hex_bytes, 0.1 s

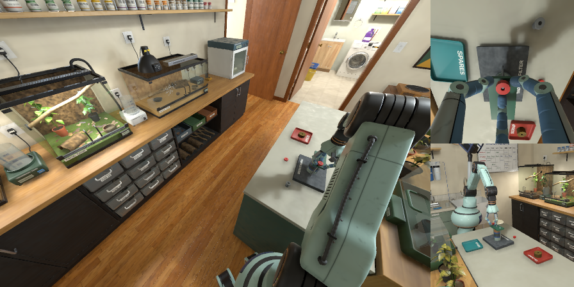R 554 591 474, 0 100 0, -46 1 89, 34, tips 0 -25 147, 21 12 146, -22 13 147. Base. Camera 739, 0 69 73, 100 0 0

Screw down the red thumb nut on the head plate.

800800800800802558C2C800800800800800800800800800800800800
